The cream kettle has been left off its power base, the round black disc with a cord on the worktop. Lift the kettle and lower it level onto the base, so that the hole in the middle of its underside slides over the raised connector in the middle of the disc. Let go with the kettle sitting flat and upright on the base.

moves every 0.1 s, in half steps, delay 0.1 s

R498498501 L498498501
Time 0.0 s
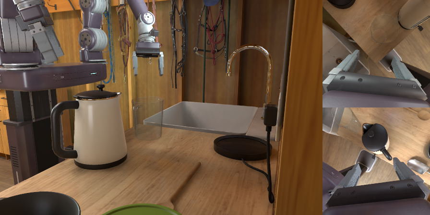C512 R427503424528595516521511403094e384406462 L484522511504593464402496478094e444412546

R499502498499498498500
R498510492499492498500
R498522483500484496500
R499536473498476492500
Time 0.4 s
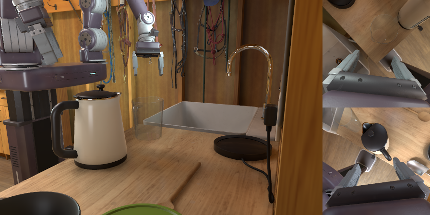C512 R427504423528595517525510404094e384406461 L484522511504593464402496478094e444412546

R500552463496466489500 L500500500
R501564456497458486500
R501566461497458486500
R503562473495464487500
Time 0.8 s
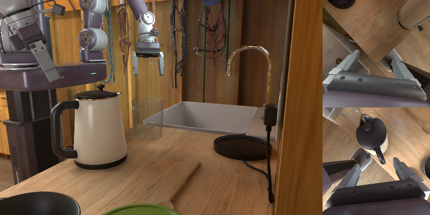C512 R427515415531592524549506413094e390410447 L484522511504593464402496478094e444412546

R506548490494472489500
R505532502496480493500
R503514505498490496500
R500504504
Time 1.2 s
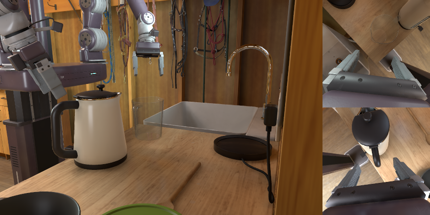C512 R428525413532591528565500424094e394417436 L484522511504593464402496478094e444412546

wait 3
R499498503
hold
R497496504
hold
hold
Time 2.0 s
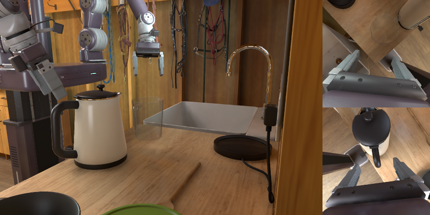C512 R428525413532591527565500424094e394417435 L484522511504593464402496478094e444412546

R499500503
R503508505
R505520509
R512540514
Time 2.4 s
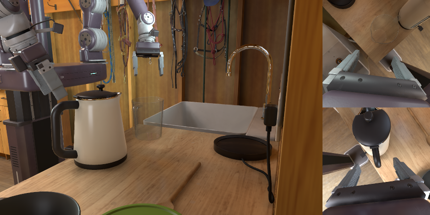C512 R429526413532591527565500424094e394417435 L484522511504593464402496478094e444412546

R517560518500500500493
R521574522
R524576523499500498488
R520564521
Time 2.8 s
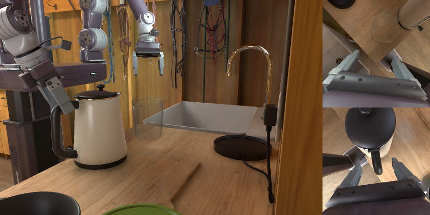C512 R432537417532591528565501424087e400424430 L484522511504593464402496478094e444412546

R514546517498500501489
R509532513
R508522510
R503510505
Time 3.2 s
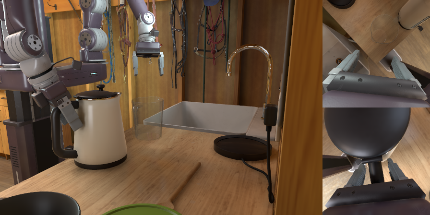C512 R436549420531591528565501424064e406432425 L484522511504593464402496478094e444412546

hold
hold
R499498503499500498460
R499498503499500498460
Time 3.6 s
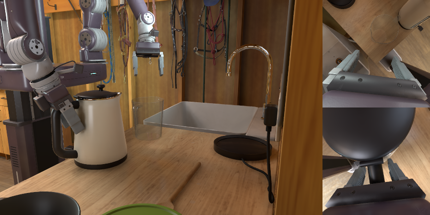C512 R437550420532591527565500424064e406432425 L484522511504593465402496478094e444412546

R499498503500500500460
R498498505501500502468
hold
hold
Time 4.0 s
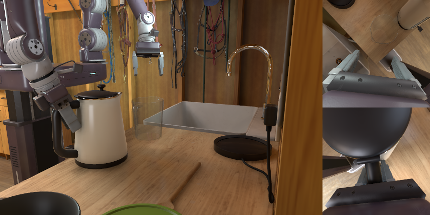C512 R436550420532591527565500424029e406432425 L484522511504593465402496478094e444412546

R502490504
R505478504
R509460504
R518442504503500494500
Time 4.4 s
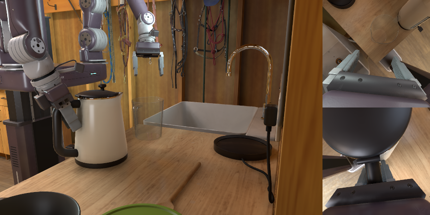C512 R437549420530592526565501424029e407431427 L484522510504593465402496478094e444412546

R537424500504504491500
R557428496502508492500
R580450492502510492500
R595474491505510493500
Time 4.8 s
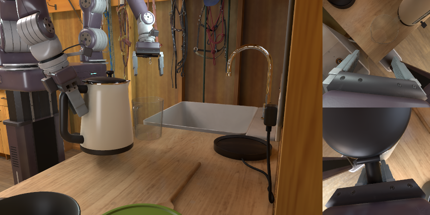C512 R446537420531592524562500422029e408424434 L484522511504593465402496478094e444412546

R601486488503512494500
R601488488503512494500
R598486492504512491500
R597486497504514491500
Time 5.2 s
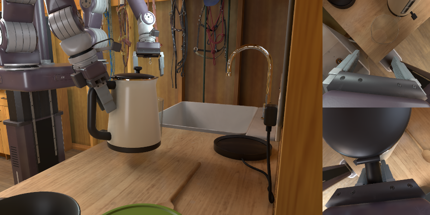C512 R464536417532592522556500417029e416427435 L485522510504593465402496478094e444412546

R599486502502516492500
R602486510503516494500
R602486519504514491500
R602484524504514491500
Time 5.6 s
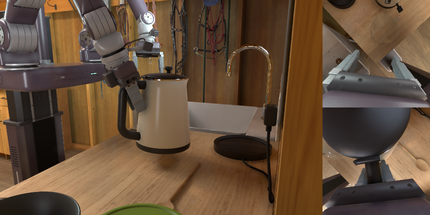C512 R485536418534592518546500411029e426433436 L484522511504593465402496478094e444412547

R600484532502516492500
R599484539501516490500
R598484549503514489500
R595484553504512491500
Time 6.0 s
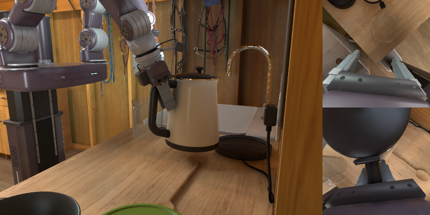C512 R505537424537592514535500406029e436439442 L484522511504593465402496478094e444412547

R595482557503512489500
R597482556504510486500
R592484552503510489500
R588488548503508489500
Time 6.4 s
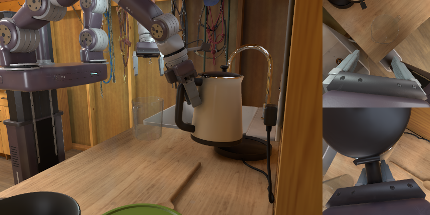C512 R527537436538592510525500403029e448451451 L484522511504593465402496478094e444412547

R578492537502506487500
R565494526
R543494513503502489500
R530492504501502490500
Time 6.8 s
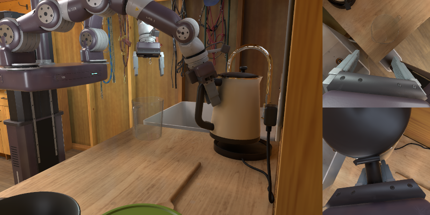C512 R540539443539592509521500402029e453462454 L485522511504593464402496478094e444412547

R516490500
hold
hold
hold
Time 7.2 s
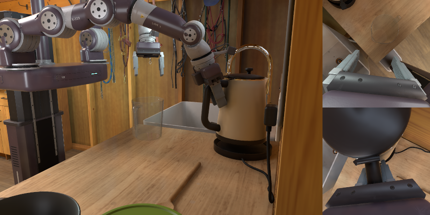C512 R543539443540591508520500402029e455468455 L484522511504593464402496478094e444412547

R502492495
R503496489
R502506487
R501512490
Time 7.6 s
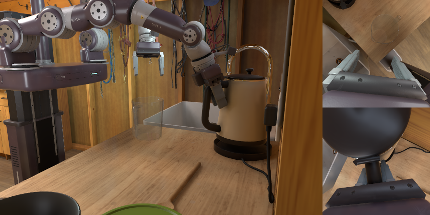C512 R544541442539592508520500402029e455471454 L484522511504593464402496478094e444412547

R501516497
R500510500
R501502502
R498498501
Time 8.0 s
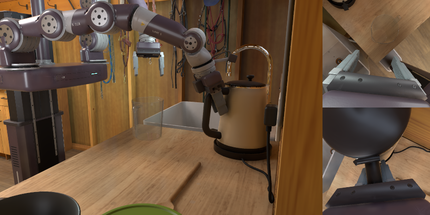C512 R544545441540591508520500402029e456473453 L485522511504593464402496478094e444412547

hold
hold
hold
R498502501503500496536
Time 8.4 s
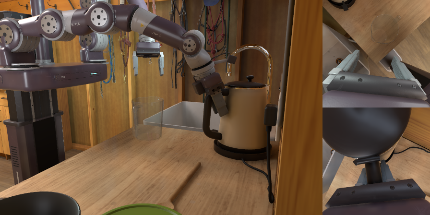C512 R544546441541591508520500402029e456473453 L484522511504593464402496478094e444412547

hold
hold
R498502501501500497500
hold
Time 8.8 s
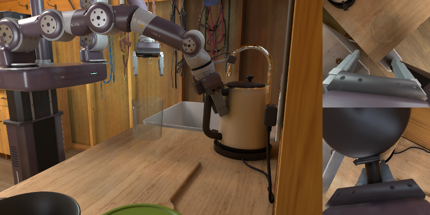C512 R544546441542591508520500402029e456474453 L484522511504593464402496478094e444412547

R498500501
R498496501501500497530
R493490499
R487478498
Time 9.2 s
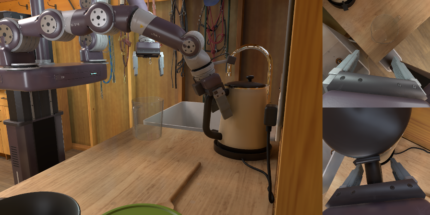C512 R544546441543590508520500402094e455472453 L484522511504593464402496478094e444412547

R477462496
R472446495
R464426492
R459418493
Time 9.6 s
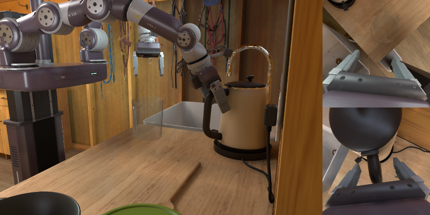C512 R541539440543590509520500402094e453463453 L484522511504593464402496478094e444412547

R459422493
R465434494
R475454496
R485470497
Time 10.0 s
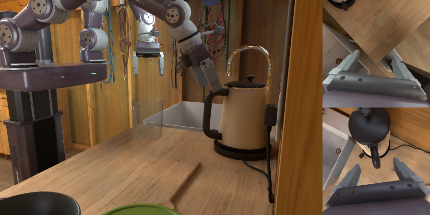C512 R533523439544590509520500402094e446445453 L484522511504593464402496478094e444412547

R492486498
R496494500
hold
hold
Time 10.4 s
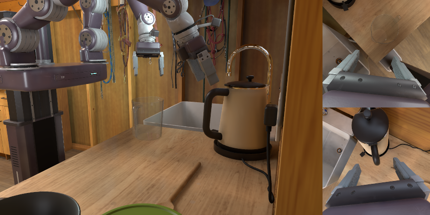C512 R532521438543590509520500402094e445444453 L484522511504593464402496478094e444412546

hold
hold
R497498499
hold
hold
R496496500
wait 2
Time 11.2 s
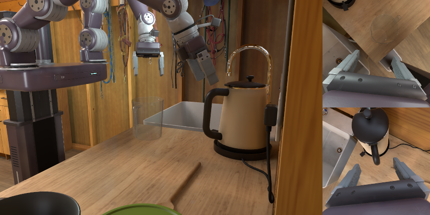C512 R532520438543590509520500402094e445444453 L484522511504593464402496478094e444412547

hold
hold
hold
hold
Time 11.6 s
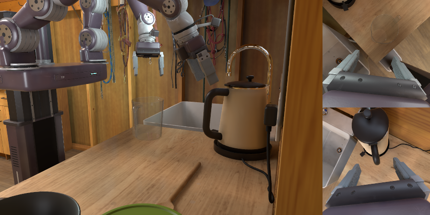C512 R532520438543590509520500402094e445444453 L484522511504593464402496478094e444412547

hold
hold
hold
hold
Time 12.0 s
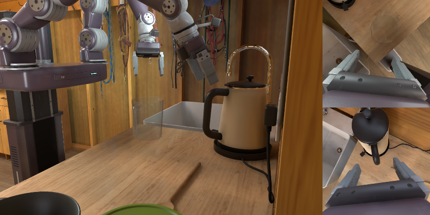C512 R532520438543590509520500402094e445444453 L484522511504593464402496478094e444412547

done
